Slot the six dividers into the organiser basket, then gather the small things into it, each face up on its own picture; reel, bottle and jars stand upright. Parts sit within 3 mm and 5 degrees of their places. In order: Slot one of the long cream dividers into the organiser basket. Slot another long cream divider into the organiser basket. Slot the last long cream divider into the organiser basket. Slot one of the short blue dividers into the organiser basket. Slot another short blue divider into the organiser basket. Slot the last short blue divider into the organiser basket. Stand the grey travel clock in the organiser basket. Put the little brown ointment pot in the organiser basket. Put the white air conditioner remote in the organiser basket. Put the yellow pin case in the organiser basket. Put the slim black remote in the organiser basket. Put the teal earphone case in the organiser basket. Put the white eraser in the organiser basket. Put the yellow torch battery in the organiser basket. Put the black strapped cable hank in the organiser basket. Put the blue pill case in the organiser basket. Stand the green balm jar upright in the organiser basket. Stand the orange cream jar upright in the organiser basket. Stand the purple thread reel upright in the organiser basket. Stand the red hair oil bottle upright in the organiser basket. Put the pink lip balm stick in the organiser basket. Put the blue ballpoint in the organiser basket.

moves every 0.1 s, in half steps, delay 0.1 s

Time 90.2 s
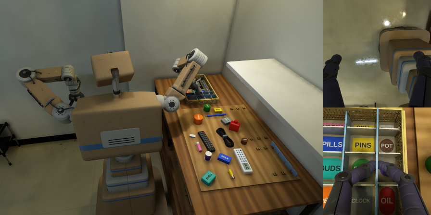C537 R572711565556582504511498401000t500493645i500506646e549621523 L365715523500600500598500518126t500575646i500426647e320639496

R498508498
R498506498
R500506498
R500506498
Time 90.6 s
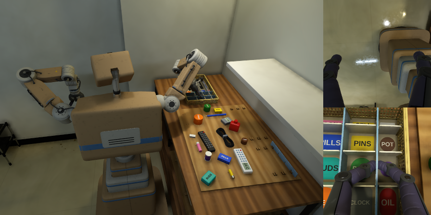C537 R572714565556582504511498401000t500493645i500506646e550622524 L365715523500600500598500518126t500575646i500426647e320639496

R498506498
hold
R500496498
hold
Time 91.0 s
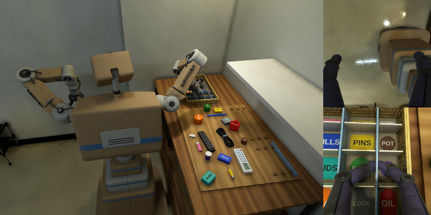C537 R572714565557582505510498401000t500493645i500505646e550623525 L365715523500600500598500518126t500575646i500426647e320639496

R500498498
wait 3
Rt500515492i500476486
Rt500505498i500493497
Rt500499500i500501500
Rt500497500i500503500
hold
hold
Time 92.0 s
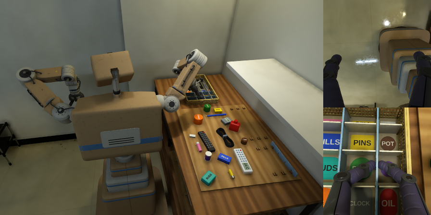C537 R572714565556582504511498401002t500490645i500508646e550622525 L365715523500600500598500518126t500575646i500426647e320639496

R500494498
R498482498t500501500
R498468498i500502500
R500464498t500499500
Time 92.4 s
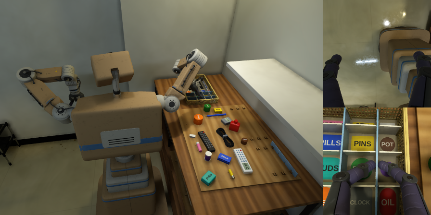C537 R572712565556582504511498401003t500490645i500509646e550622524 L365715523500600500598500518126t500575646i500426647e320639496

R500468498t500499501
R500480498t500498501i500502501
hold
hold
